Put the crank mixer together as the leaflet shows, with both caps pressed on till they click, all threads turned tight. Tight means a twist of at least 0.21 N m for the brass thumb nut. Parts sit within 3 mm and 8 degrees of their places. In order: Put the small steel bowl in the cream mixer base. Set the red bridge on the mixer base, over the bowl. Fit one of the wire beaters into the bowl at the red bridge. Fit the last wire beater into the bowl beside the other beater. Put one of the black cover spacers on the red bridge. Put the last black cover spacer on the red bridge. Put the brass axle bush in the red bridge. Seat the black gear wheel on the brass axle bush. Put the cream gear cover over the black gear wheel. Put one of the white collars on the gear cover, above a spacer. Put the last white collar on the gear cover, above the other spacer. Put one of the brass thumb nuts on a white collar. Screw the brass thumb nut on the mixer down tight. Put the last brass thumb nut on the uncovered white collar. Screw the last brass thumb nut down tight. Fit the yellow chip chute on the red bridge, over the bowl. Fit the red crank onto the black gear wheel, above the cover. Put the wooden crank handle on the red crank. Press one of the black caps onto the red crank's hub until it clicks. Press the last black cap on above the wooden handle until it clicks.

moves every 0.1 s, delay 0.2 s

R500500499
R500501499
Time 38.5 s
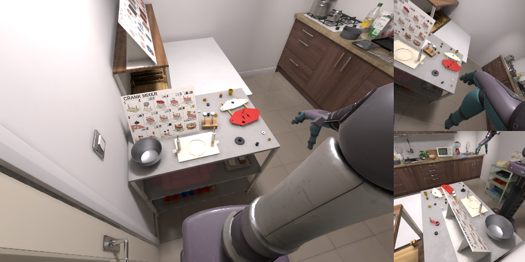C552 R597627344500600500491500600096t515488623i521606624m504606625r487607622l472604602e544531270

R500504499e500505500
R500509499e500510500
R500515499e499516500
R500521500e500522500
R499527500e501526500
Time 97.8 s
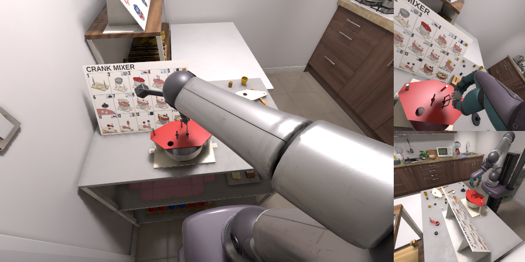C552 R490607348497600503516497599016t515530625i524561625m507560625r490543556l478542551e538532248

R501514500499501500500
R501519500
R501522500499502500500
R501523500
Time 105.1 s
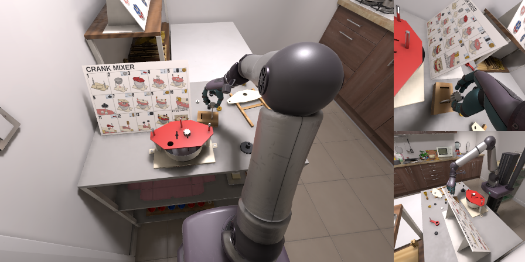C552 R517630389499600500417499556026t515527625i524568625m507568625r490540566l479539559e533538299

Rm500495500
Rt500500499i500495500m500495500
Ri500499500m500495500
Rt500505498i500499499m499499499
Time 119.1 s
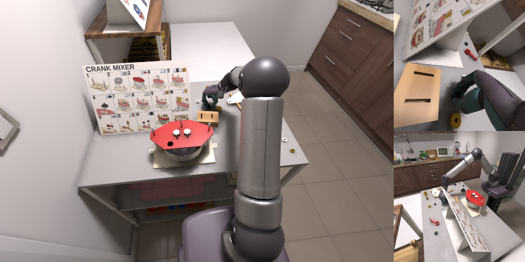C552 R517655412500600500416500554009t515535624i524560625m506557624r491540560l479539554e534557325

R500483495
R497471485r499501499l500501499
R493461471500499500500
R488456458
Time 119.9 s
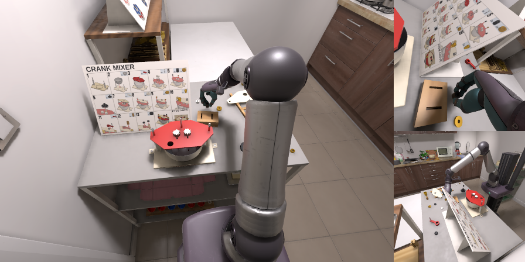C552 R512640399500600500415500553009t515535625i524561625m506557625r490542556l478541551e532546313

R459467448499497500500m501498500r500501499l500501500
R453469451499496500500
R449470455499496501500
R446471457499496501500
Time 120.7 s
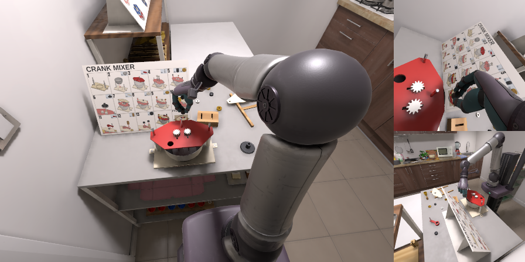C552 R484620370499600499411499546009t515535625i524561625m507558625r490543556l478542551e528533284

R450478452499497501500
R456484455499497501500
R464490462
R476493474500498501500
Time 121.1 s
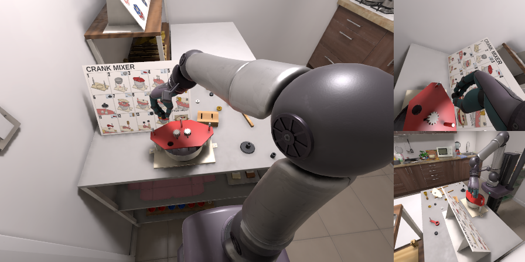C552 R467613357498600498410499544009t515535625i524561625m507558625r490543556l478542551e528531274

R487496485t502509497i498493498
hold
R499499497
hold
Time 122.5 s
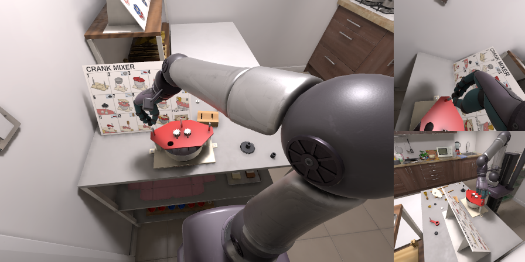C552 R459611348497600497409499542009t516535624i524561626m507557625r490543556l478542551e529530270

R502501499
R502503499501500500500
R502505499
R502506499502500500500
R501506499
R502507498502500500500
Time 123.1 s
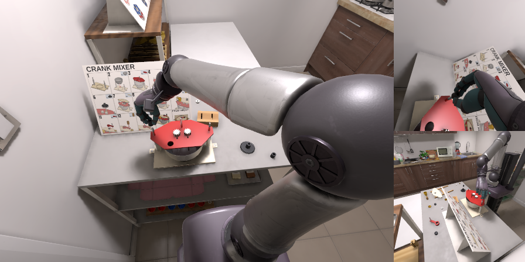C552 R459612348497600498409498542009t516535624i524561626m507557625r490543556l478542551e529530269

R502507498
R502507499502500501500
R502507499
R501507499
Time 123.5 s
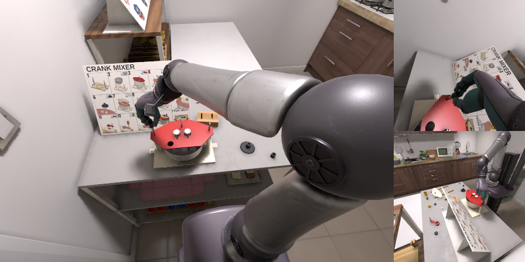C552 R460614348497600500409498542009t516535624i524561626m507557625r490543556l478542551e529530269

R501508499
R501508499
R501507499
R501507499
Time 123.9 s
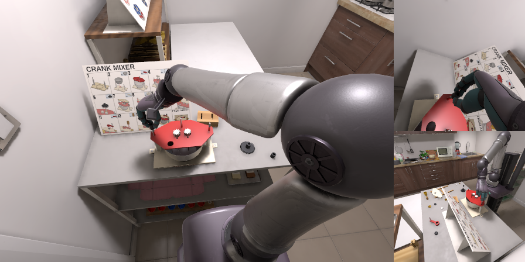C552 R460616348497600501409497542009t516535624i524561626m507557625r490543556l478542551e529530270

R501507499
R502507499
R502507499
R502507500
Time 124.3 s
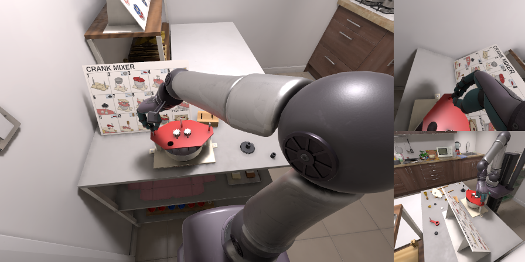C552 R460619348497600501409497542009t516535624i524561626m507557625r490543556l478542551e529530271

R501507500
R501507499t501508498
R501499499
hold
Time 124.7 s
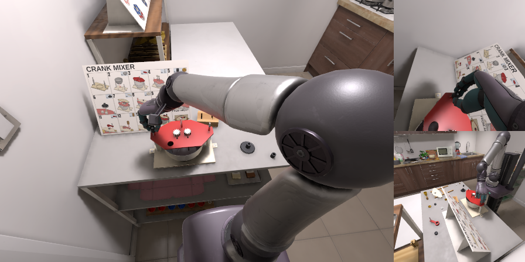C552 R460621348497600501409496542009t516535624i524561626m507557625r490543556l478542551e528531272

hold
hold
hold
hold
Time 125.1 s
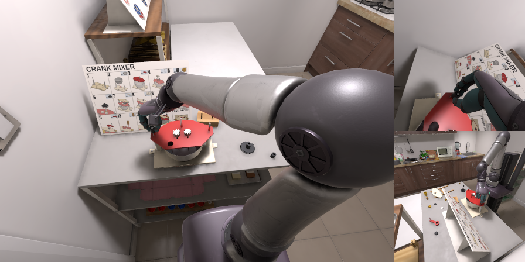C552 R460621348497600501409497542009t516535624i524561626m507557625r490543556l478542551e528531272

R501498500
hold
hold
R500500500
R500500499
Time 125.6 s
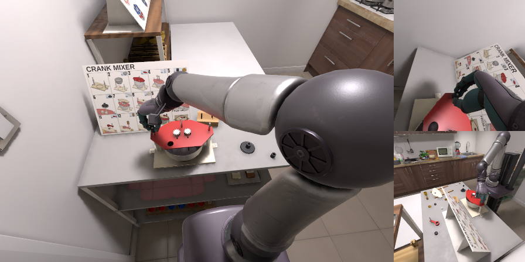C552 R460620348497600501409497542010t516535625i524561626m507557625r490543556l478542551e528531272

hold
R501500498
R502500498
R503501499
hold
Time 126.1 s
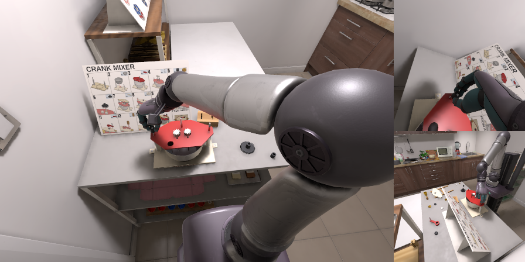C552 R459621348497600501409497542010t516535625i524561626m507557625r490543556l478542551e528531272

hold
R502500500
R501500500
hold
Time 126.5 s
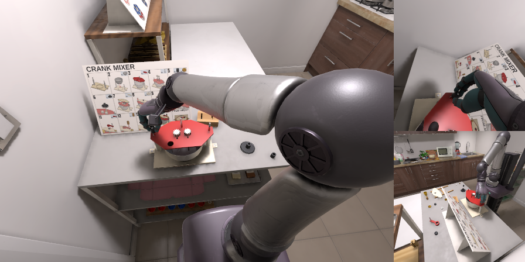C552 R460621348497600501409497542009t516535625i524561626m507557625r490543556l478542551e528531272

R500500500
hold
R500500499
R501500499
hold
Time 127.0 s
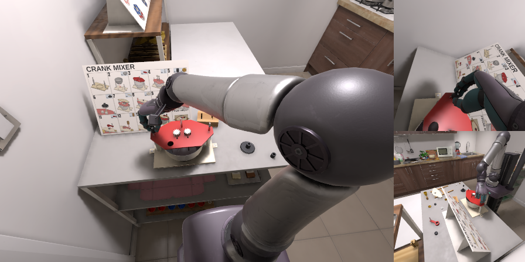C552 R459621348497600501409497542009t516535625i524561626m507557625r490543556l478542551e528531272

hold
R502500499
R502502499
R502504499
R501506499
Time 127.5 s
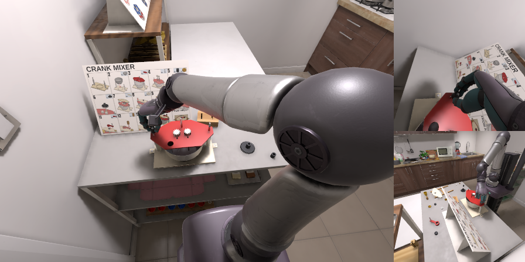C552 R459622348497600501409497542009t516535625i524561626m507557625r490543556l478542551e528531272

R501507499
R501507499
R502507499
R502507499
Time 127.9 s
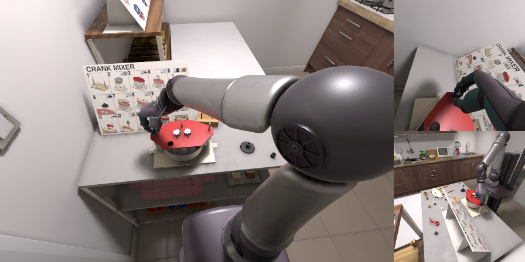C552 R460624348497600501409497542009t516535625i524561626m507557625r490543556l478542551e528531273

R501507499t500506498i499494498m500499499
R501505499t500502500i500498500m500499500
Rt500499500i500501500m500501500
Rt500497500i500503500m500503500
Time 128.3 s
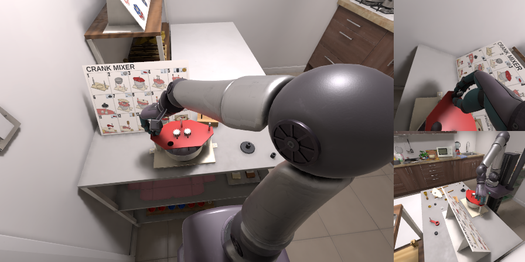C552 R460626348497600501409497542010t515535624i524561626m507557625r490543556l478542551e528531274

Rt500495500i500505500m500505500
Rt500493500i500506500m500509500r500498504l501498503
Rt500496500i500503500m500507500r500499503l500499503
Ri500500499m500503500r500498507l500499504
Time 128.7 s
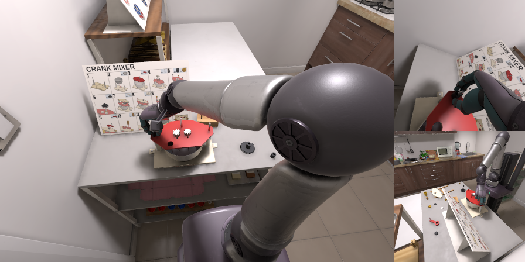C552 R460626348497600501409497542017t515531625i524565626m507561625r490543556l478542551e527531274

Rr500499504l500499502
Ri500499500l501498504
Rr500500502
Rr500500502l501499503
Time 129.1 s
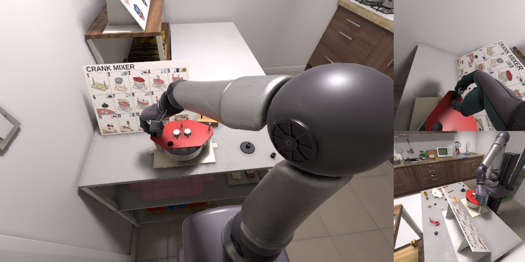C552 R460626348497600501409497542023t515528625i524566625m507566625r490541562l478540555e527531274

Rr500500502
Rr500500502l500500502
Rr500500502
R502497499t500498500i500502500m500503500
R502487499
R502475499t500498500
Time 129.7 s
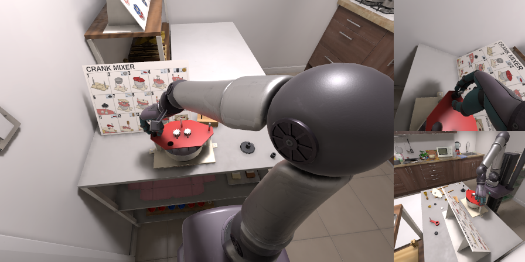C552 R460626348497600501409497542023t515528625i524566626m507566625r490540566l479539560e527531274

R504467499
R509466497
R526472495500498500500
R544479492500496499500
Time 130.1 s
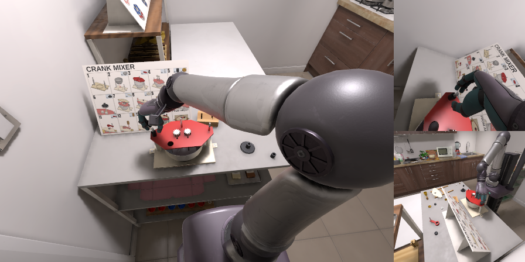C552 R460620348497600501409497541028t515526625i524568626m507569625r490540566l479539560e529531272

R561489489499494499500
R570497487499493499500
R575504487499493500500
R576510488500493500500
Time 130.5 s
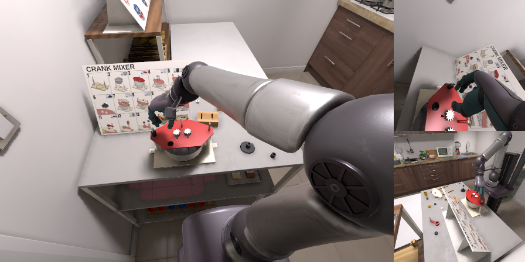C552 R473614346497600501407497538028t515526625i524568626m507569625r490540566l479539560e532530263

R576514489500493500500
R576516489500493499500
R576518490500493499500
R576519492500493499500
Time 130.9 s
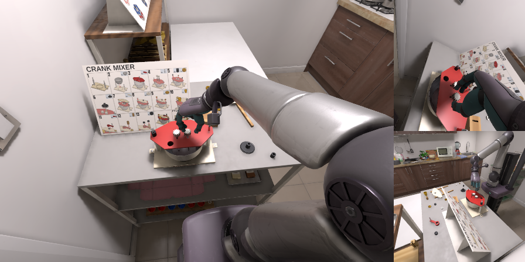C552 R496616342497600501405497531028t515526625i524568626m507569625r490540566l479539560e533530257

R576522493499493499500
R576524495499493499500
R575525497499493499500
R574526499500493499500
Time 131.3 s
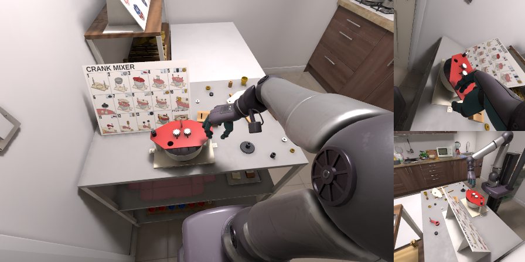C552 R519622339498600501403498524028t515526625i524568626m507569625r490540566l479539560e532530259

R574528500500493499500
R574528500500493499500
R574528500500494499500
R574528500500494498500
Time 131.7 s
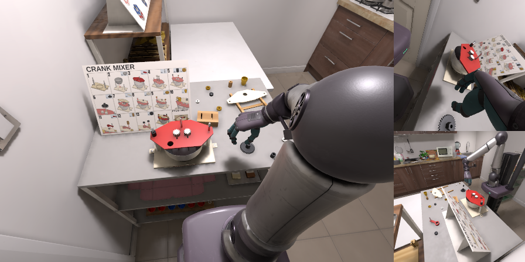C552 R542631338498600500401498517028t515526625i524568626m507569625r490540566l479539560e533531273

R572529500500494498500
R569529500500494499500
R558525500500495499500e527522545
R545520499500496499500
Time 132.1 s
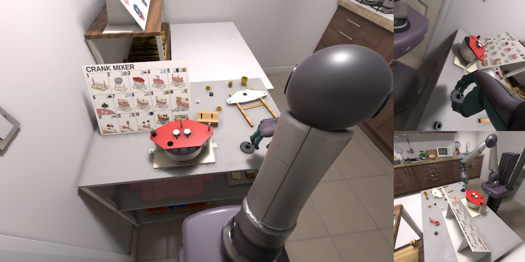C552 R564639338499600500401499510028t515526625i524568626m507569625r490540566l479539560e539535290

R527513499500497499500
hold
hold
hold
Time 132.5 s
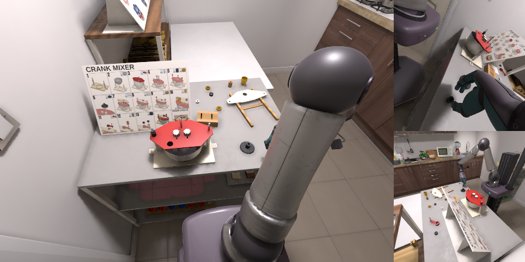C552 R578646338500600500400500506028t515526625i524568626m507569625r490540566l479539560e547541302

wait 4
R499499499
hold
hold
R499506500
R498513501
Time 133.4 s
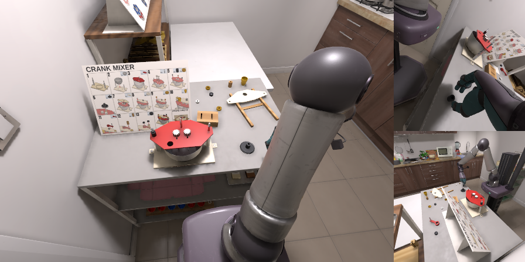C552 R578646338500600500400500505028t515526625i524568626m507569625r490540566l479539560e547541303

R498519501
R499520501
R499519500
R500516499
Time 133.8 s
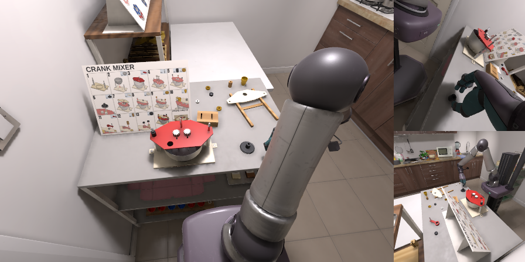C552 R578650338500600500400500505028t515526625i524568626m507569625r490540566l479539560e548542305

R499510499
R500505499
hold
hold
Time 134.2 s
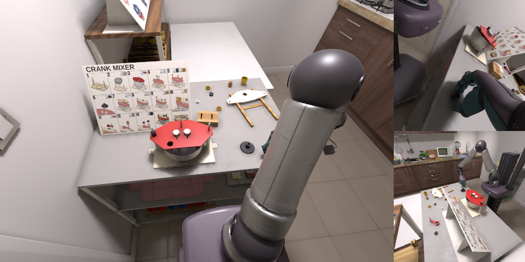C552 R578655338500600500400500505028t515526625i524568626m507569625r490540566l479539560e550544307

Rt500506500i500494500m500495500
hold
Rt500506500i500494500m500495500
Rt500505500i500493500m500494500
Rt500505500i500494500m500495500
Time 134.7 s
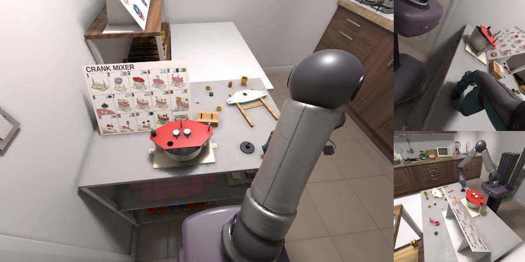C552 R578655339500600500400500505020t515529625i524564626m507565626r490540566l479539560e550545308

Rt500505500i500493500m500494500
Rt500500499i499499499m500494499
Rt501504498i499496498m500498499
Rt501510497i499495498m499498498r500500499l500501499
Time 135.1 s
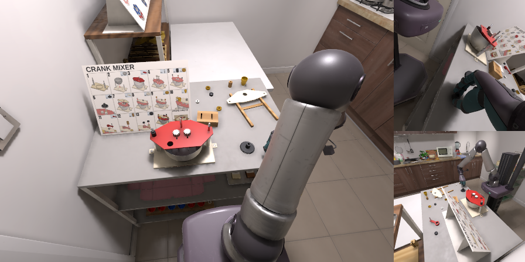C552 R578655339500600500400500505012t515533625i525559627m507560626r490540566l479539560e550545308

Rr500500497l501500497
hold
Ri498493498r500500497l501500497
Rr500500497l500500497
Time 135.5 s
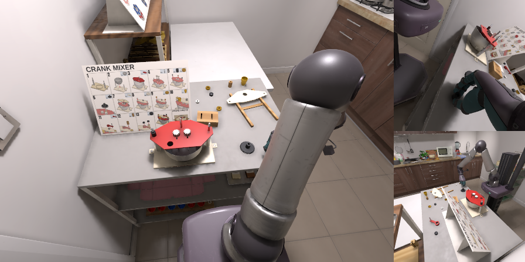C552 R578655339500600500400500505010t514534624i525559626m506558625r490541565l479539559e550545308

hold
Rt503508498m500497499r500500497l500501498
hold
hold
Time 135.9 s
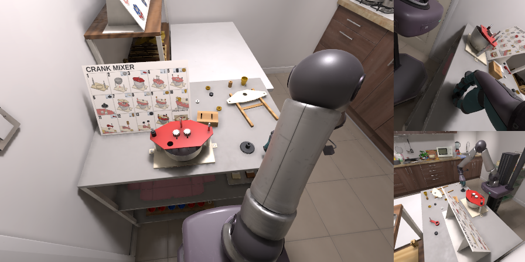C552 R578655339500600500400500505009t513534624i524558626m506559625r490540561l479539555e550545308

R497491499r499501499l500501499
R493482500
R481470503500501500500
R468463505
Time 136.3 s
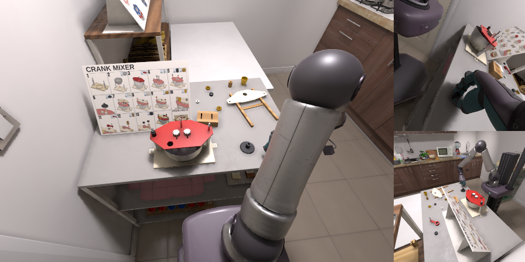C552 R578655338500600500400500505009t514534624i524558626m506558625r490541559l479540554e550544307

R456459507499502501500
R449458508499503501500
R445460509499503501500
R443461510499503501500
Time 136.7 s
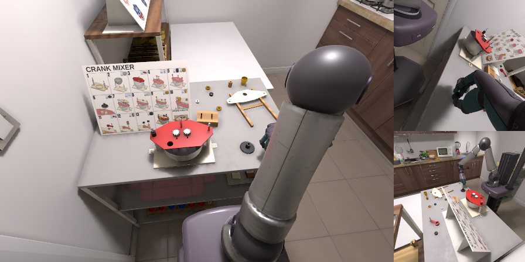C552 R570645340500600500400500506009t514534624i524558626m506558625r490541559l478541553e544539300

R441463510499503501500
R441464510500503501500
R441464510500503501500
R441464510500503501500
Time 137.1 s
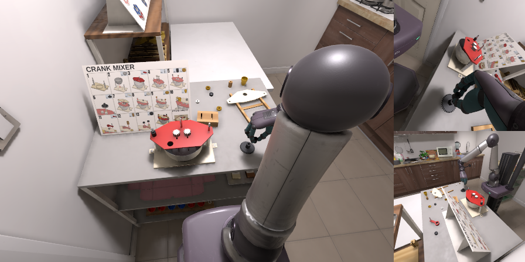C552 R553632344499600499400500510009t514534624i524558626m506558625r490541559l478541553e536534288

R441464510499503501500
R441464510499503501500
R442465510499503501500i498493498m500498500r500501499
R444468509499503501500
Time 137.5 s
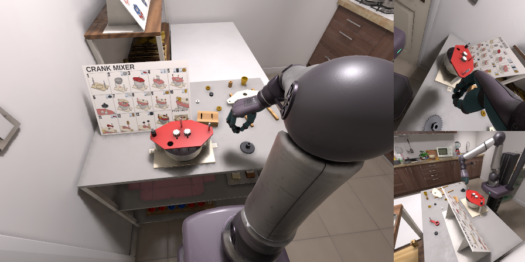C552 R535621348499600498401499513009t514534624i524558626m506558625r490541559l478541553e532531277

R452477507500503501500
R463486506
R477494503
R488497501
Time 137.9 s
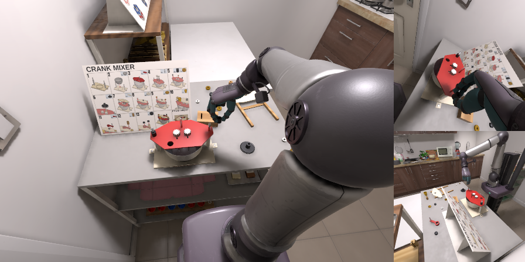C552 R517612352499600497401499516010t514534624i524558626m506558626r490542558l478541553e531530271

hold
hold
hold
hold
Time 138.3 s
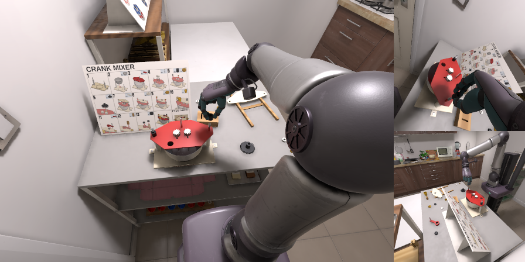C552 R511610353498600497401499517010t514534624i524558626m506558626r490542558l478541553e531530270

hold
hold
R502500499
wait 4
R501501500
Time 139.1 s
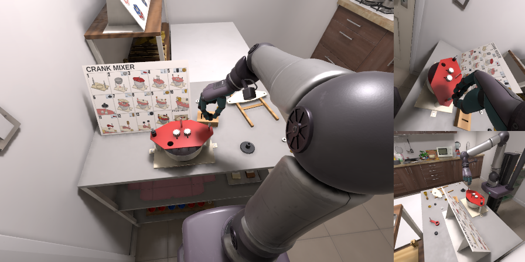C552 R511610352498600497401498517010t514534624i524558626m506558626r490542558l478541553e531530270

R501503500
R501505500500500501500
R501506499
R501507499
R501507499500500502500
